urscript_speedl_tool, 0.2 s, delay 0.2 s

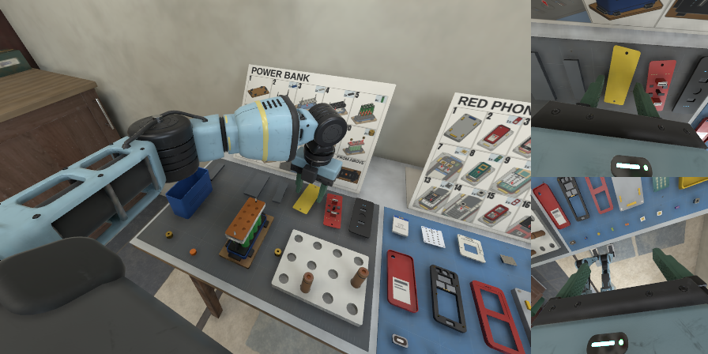R 389 236 -17, 0 100 0, 88 0 -47, 110. L 121 435 403, -1 100 1, 83 1 -55, 52. Base. Head 28 43. Camera 465, 0 68 73, 100 0 0

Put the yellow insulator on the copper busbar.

speedl(in_tool([0.000, 0.000, 0.000, 0.00, 0.00, 0.00]), a=5) # right
rq_move(0) # right
speedl(in_tool([0.000, 0.001, 0.015, 0.00, 0.00, 0.00]), a=5) # left
rq_move(134) # left
set_base([0.000, 0.000, 0.00])
set_head([0.00, 0.00])
